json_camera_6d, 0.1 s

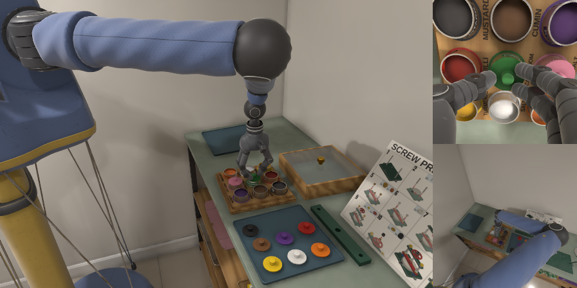R 147 109 1198, 5 88 48, -97 16 -18, 22, tips 0 -23 177, 15 23 178, -15 21 178. Camera 749, -6 -88 -47
{"arm": {"position": [0.147, 0.109, 1.198], "rotation": [0.229, 0.452, -0.862, -0.972, 0.156, -0.177], "gripper": 0.022, "thumb": [0.000, -0.023, 0.177], "index": [0.015, 0.023, 0.178], "middle": [-0.015, 0.021, 0.178]}}

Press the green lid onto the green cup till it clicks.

{"arm": {"position": [0.146, 0.098, 1.191], "rotation": [0.229, 0.452, -0.862, -0.972, 0.157, -0.176], "gripper": 0.020, "thumb": [0.000, -0.022, 0.177], "index": [0.015, 0.021, 0.178], "middle": [-0.015, 0.020, 0.178]}}
